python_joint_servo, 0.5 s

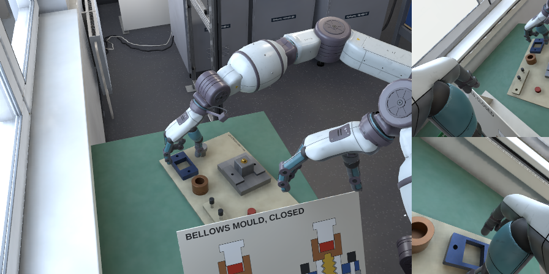R joints 139 28 -106 71 -88 50 -159, 978 -70 59, -1 0 -100, 90 43 -1, 49, tips 22 10 154, 21 105 155, 8 55 93. L joints 151 64 -70 120 90 -101 55, 602 273 344, 0 0 -100, -100 0 0, 119, tips 21 14 152, 30 -130 154, 6 -130 154. Torso joints 277. Camera 728 901 998, 13 -75 -65, -99 -14 -4
right.servo_j([2.434, 0.483, -1.850, 1.242, -1.532, 0.866, -2.781])
right.gripper.move(0.049)
right.move_thumb(0.022, 0.010, 0.154)
right.move_index(0.021, 0.105, 0.155)
right.move_middle(0.008, 0.055, 0.093)
left.servo_j([2.630, 1.122, -1.214, 2.094, 1.566, -1.754, 0.956])
left.gripper.move(0.119)
left.move_thumb(0.021, 0.014, 0.152)
left.move_index(0.030, -0.130, 0.154)
left.move_middle(0.006, -0.130, 0.154)
torso.move(0.277)

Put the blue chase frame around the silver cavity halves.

right.servo_j([2.404, 0.477, -1.850, 1.228, -1.544, 0.842, -2.793])
right.gripper.move(0.050)
right.move_thumb(0.021, 0.010, 0.154)
